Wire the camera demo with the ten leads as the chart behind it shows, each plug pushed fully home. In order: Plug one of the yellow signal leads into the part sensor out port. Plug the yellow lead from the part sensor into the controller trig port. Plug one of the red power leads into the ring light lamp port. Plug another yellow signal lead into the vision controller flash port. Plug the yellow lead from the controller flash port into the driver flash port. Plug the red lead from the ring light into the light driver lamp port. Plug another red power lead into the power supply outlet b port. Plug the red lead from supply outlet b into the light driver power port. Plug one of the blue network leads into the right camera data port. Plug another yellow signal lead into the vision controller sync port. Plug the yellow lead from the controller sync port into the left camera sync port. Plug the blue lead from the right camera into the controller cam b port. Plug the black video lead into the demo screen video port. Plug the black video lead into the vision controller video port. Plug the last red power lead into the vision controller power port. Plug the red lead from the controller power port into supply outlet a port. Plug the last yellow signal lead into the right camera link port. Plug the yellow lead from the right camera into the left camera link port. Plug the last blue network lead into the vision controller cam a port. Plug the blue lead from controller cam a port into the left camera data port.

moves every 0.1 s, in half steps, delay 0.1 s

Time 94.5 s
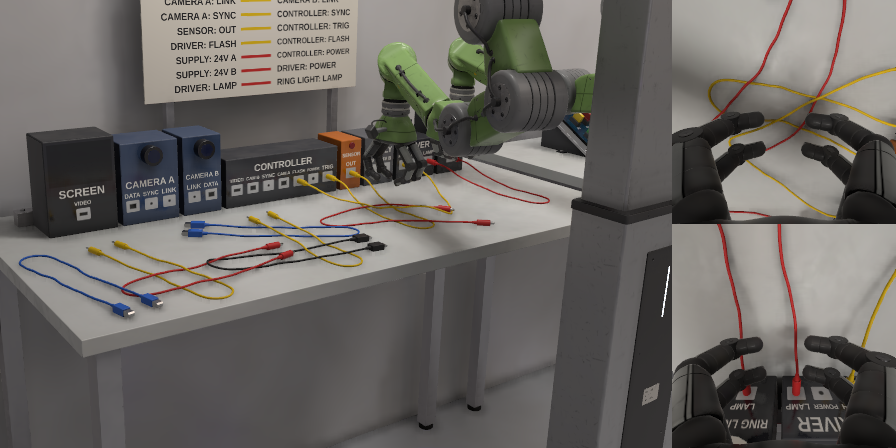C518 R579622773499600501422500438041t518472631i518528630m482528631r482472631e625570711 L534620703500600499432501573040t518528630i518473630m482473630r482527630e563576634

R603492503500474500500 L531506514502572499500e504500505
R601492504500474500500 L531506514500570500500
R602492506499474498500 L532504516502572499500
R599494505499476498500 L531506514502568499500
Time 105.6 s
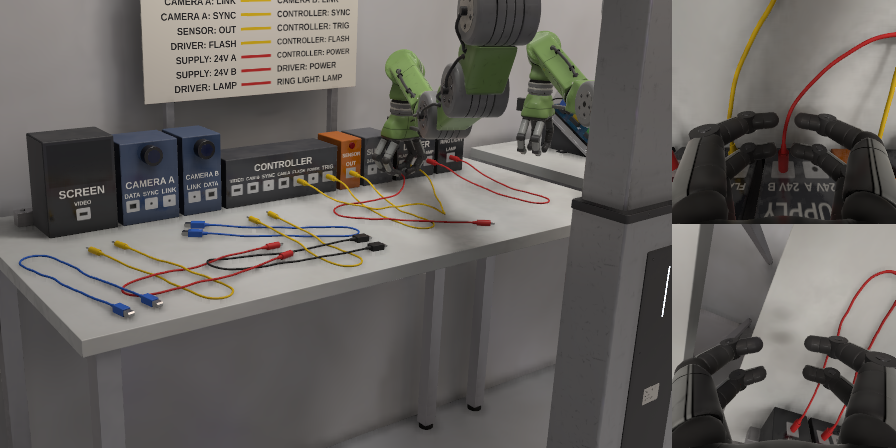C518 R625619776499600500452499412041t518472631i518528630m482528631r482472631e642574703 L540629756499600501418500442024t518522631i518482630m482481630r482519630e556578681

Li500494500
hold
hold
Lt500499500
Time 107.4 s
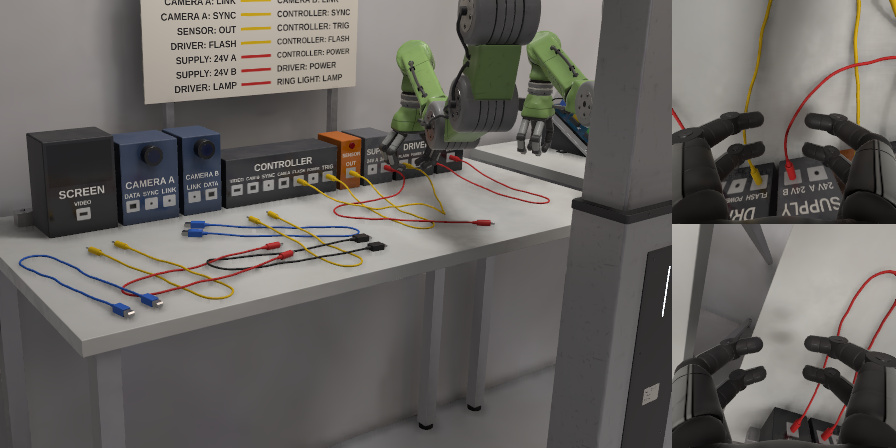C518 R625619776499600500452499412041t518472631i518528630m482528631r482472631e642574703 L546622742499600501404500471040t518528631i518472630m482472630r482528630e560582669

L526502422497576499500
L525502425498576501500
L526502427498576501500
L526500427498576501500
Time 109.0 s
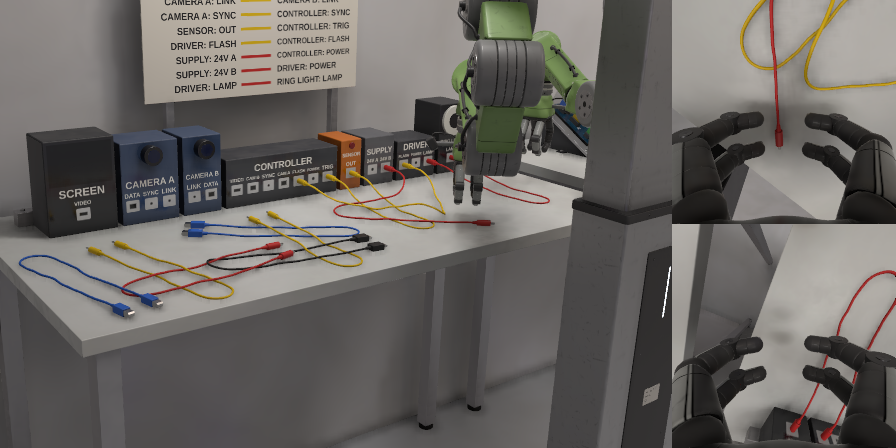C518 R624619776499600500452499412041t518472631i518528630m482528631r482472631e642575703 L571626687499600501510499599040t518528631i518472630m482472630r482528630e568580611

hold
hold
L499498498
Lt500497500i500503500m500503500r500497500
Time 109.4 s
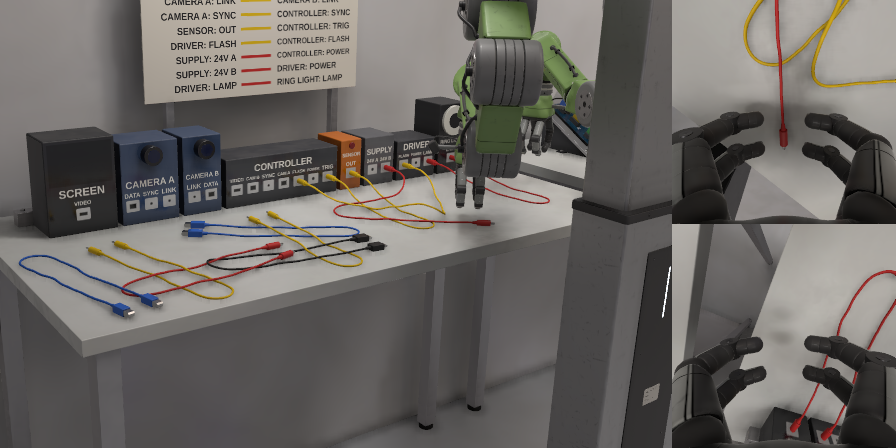C518 R624619776499600500452499412041t518472631i518528630m482528631r482472631e642575703 L571627686500600500510500599040t518528631i518472630m482472630r482528630e567580610

L499504498t500495500i500505500m500505500r500495500
L499512498500498500500
L498520496500496500500i500505500m500505500r500495500
L498524496500494500500t500498500i500505500m500505500r500495500
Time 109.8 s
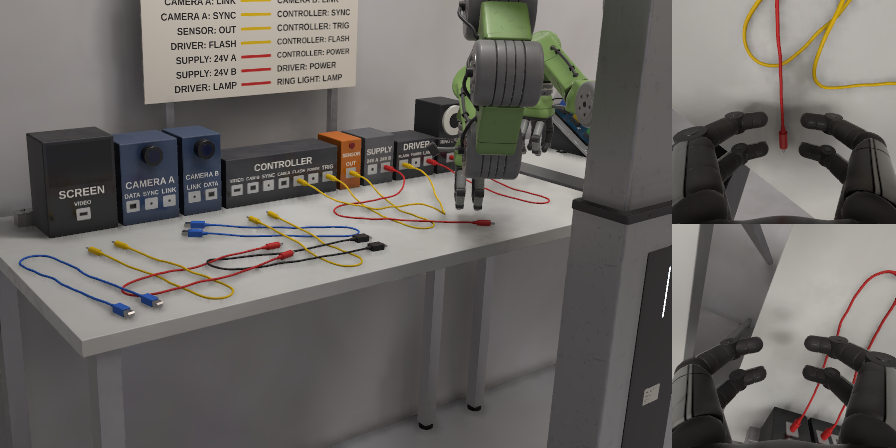C518 R624619776499600500452499412041t518472631i518528630m482528631r482472631e642575703 L571628686500600500509500600031t518523631i518477630m482476630r482524630e567580610

L498526496502494499500i500505500m500505500r500495500
L500526496502496499500t500497500i500505500m500505500r500495500
L500524496t500497500i500505500m500505500r500495500
L501522497500498500500t500496500i500505500m500505500r500495500
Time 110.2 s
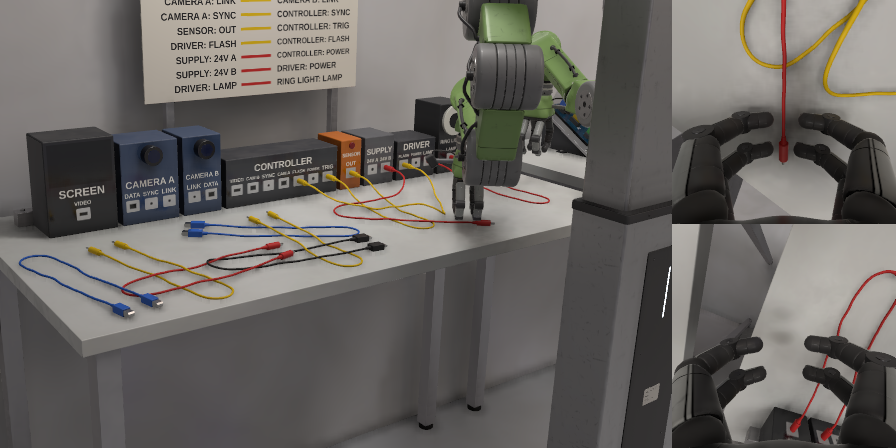C518 R624619776499600500452499412041t518472631i518528630m482528631r482472631e642575703 L571634685500600500506500600022t518521631i518482630m482482630r482518630e568583609

L499518498t500496500i500505500m500505500r500495500
L499510498t500496500i500505500m500505500r500495500
L501504497t500496500i500505500m500505500r500495500
Lt500496500i500505500m500505500r500495500
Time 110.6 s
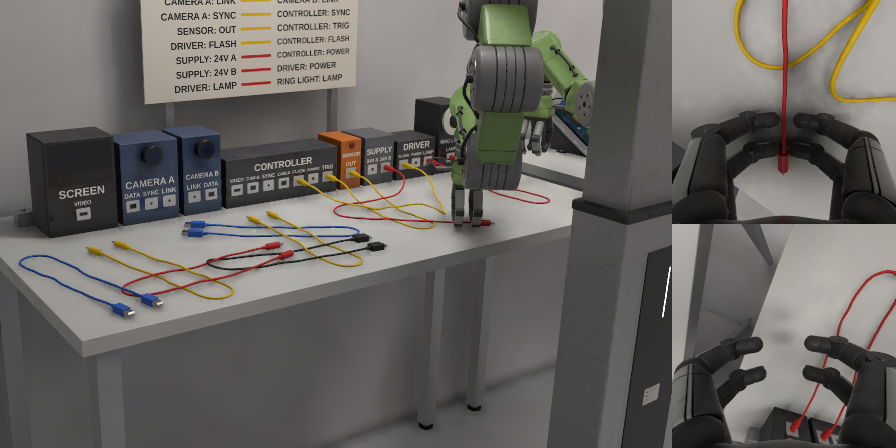C518 R624619776499600500452499412041t518472631i518528630m482528631r482472631e642575703 L571638685500600500505500600011t518516631i518488630m482488630r482512630e568585609

Lt500496500i500505500m500505500r500495500
Lt500496500i500505500m500499500r500501500
Lt500495500i500505500m500499500r500501500
Lt500495500i500505500
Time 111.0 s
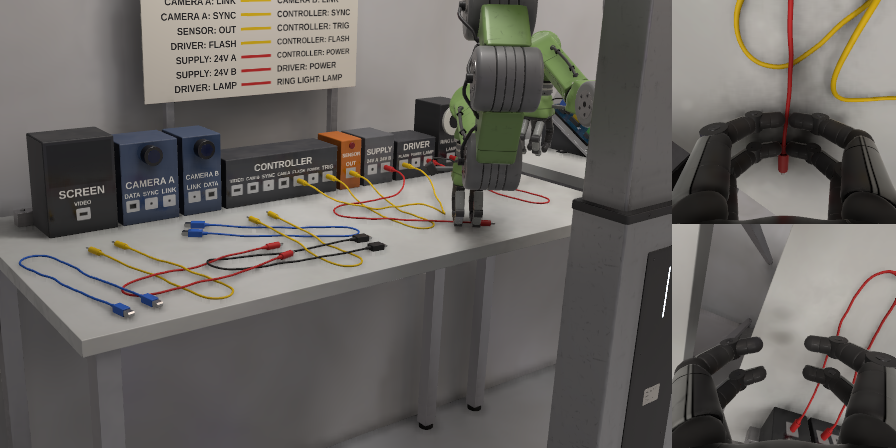C518 R624619776499600500452499412041t518472631i518528630m482528631r482472631e642575703 L571638685500600500505500600001t518511631i518494631m482490631r482510631e568585609

Lt500495500i500506500
Lt500499499i500502499m500501500r500499500
Lt500495496i500508495m500507497r500493497
Lt500491493i500514490m500513493r500487493
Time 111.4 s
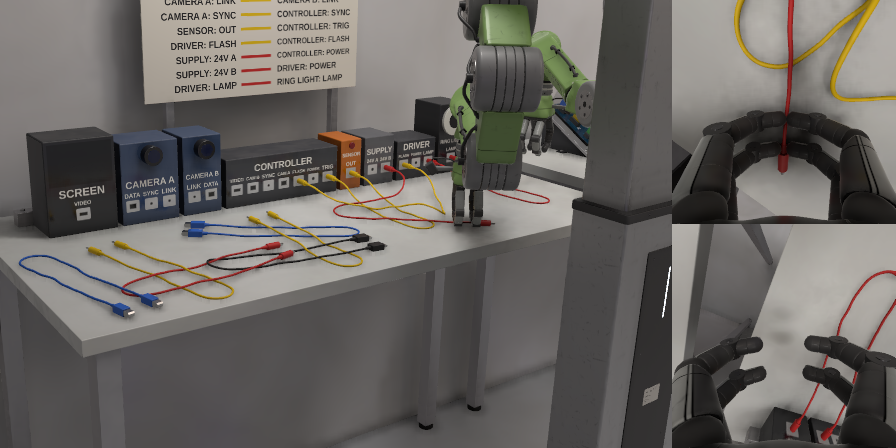C518 R625619776499600500452499412041t518472631i518528630m482528631r482472631e642575703 L571638685500600500505500600000t518510632i518494632m482490631r482510631e568585609

Lt500489492i500515489m500514491r500486491
Lt500493495i500510493m500508495r500492495
L500492500t500494497i500508495m500506497r500494497
L500484500
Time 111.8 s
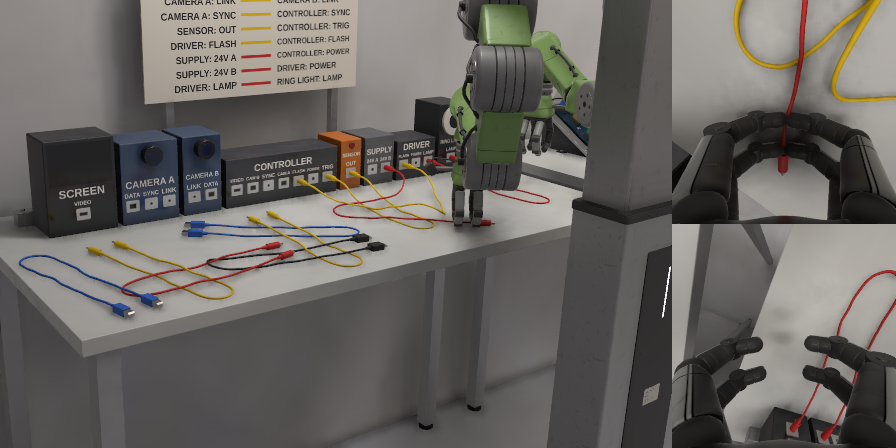C518 R624619776499600500452499412041t518472631i518528630m482528631r482472631e642575703 L571638685500600500505500600000t518509631i518495631m482492630r482508630e568585609

L501470497
L501458497
L501458497i500509495
L499468498
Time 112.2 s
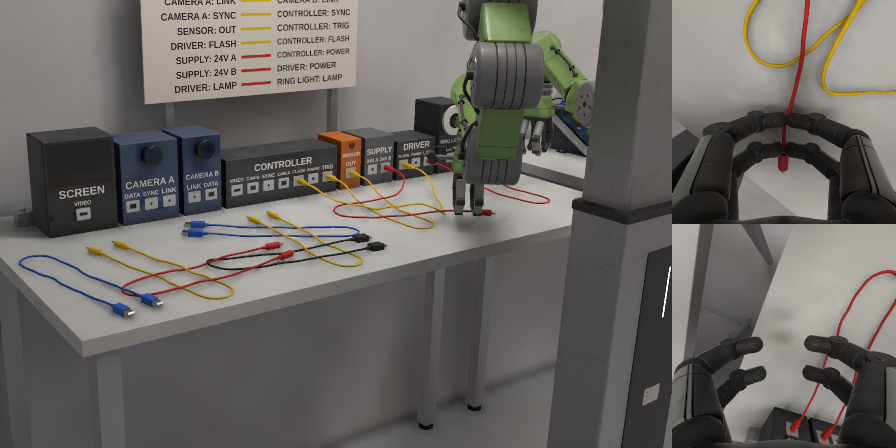C518 R624619776499600500452499412041t518472631i518528630m482528631r482472631e642575703 L571630685500600500505500600000t518509631i518495631m482492630r482509630e568583609

L499482498
hold
Lr500493496
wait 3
L502500499
hold
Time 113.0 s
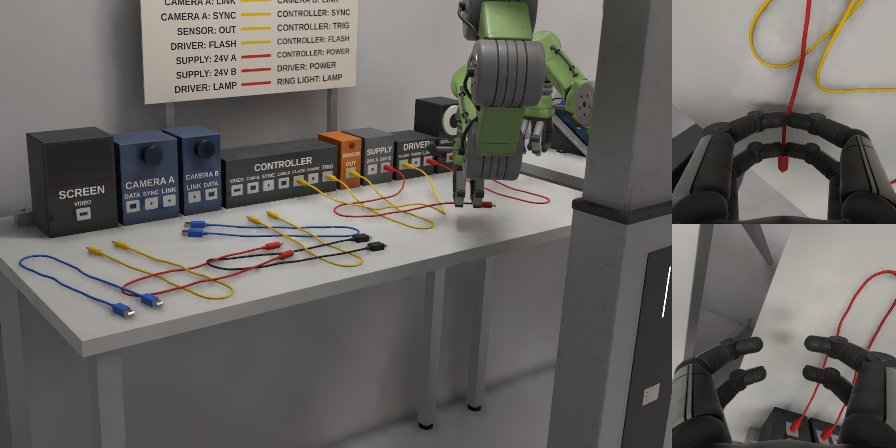C518 R624619776499600500452499412041t518472631i518528630m482528631r482472631e642575703 L571627685500600500505500600000t518509631i518495631m482492630r482509630e568581610

hold
hold
L500492504500494500500
L498480514500486500500
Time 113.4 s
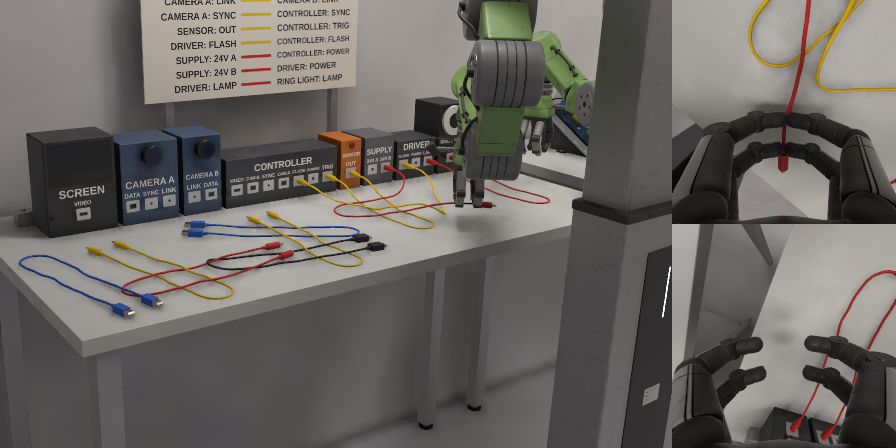C518 R624619776499600500452499412041t518472631i518528630m482528631r482472631e642575703 L571627685500600500504500600000t518509631i518495631m482492630r482509630e568581610

L496466530500472500500
L495454546500458500500
L493450561500446500500t500494496i500510494m500507496
L492450570501436502500t500492495i500511493m500509495r500491495
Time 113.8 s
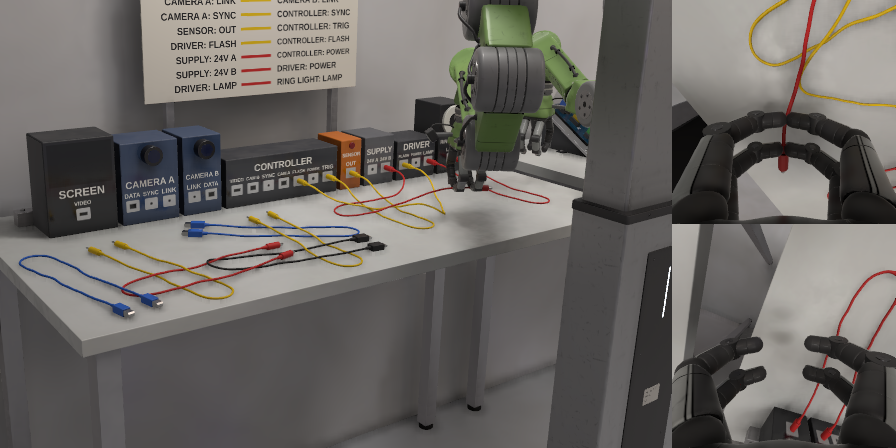C518 R624618776499600500452500412041t518472631i518528630m482528631r482472631e642575703 L570619694501600500479500598000t518509631i518495631m482492630r482509630e568579618

L492454574501430502500i500513492m500510494r500489494
L494462578502428499500t500491494i500514491m500512493r500488493
L495474581502428499500t500490493i500516490m500513492r500487492
L495482584502426499500t500489492i500517488m500515490r500486490e501492588
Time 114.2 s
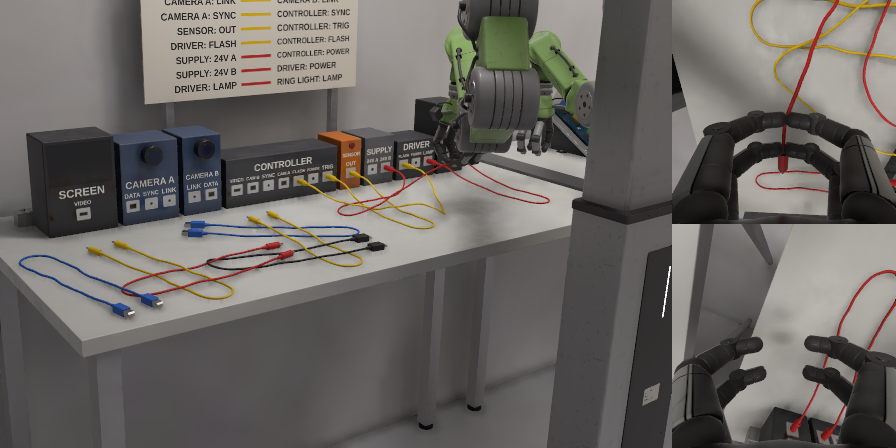C518 R624619776499600500452500412041t518472631i518528630m482528631r482472631e642575703 L568611711500600500432500573000t518509631i518495631m482492630r482508630e568575636

L495492584503426501500e501486583
L496500583503426501500e501484579
L498510587503426501500m500514491r500486491e498484578
Re499498503 L499518589503426501500e499496580
